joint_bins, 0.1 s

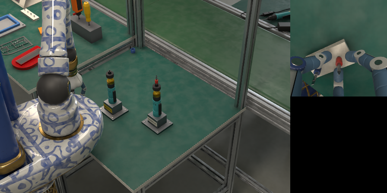R joints -51 40 3 133 -16 6 131, 249 259 788, 0 1 -100, 47 -88 0, 27, tips 0 -22 147, 19 11 147, -19 10 146. Torso joints 563. Base. Camera -393 -1131 2097, 45 61 -66, 79 -61 -3

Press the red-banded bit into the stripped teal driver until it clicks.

128 128 128 128 128 128 128 37 128 130 128 126 127 128 130 127 128 128 128 128 128
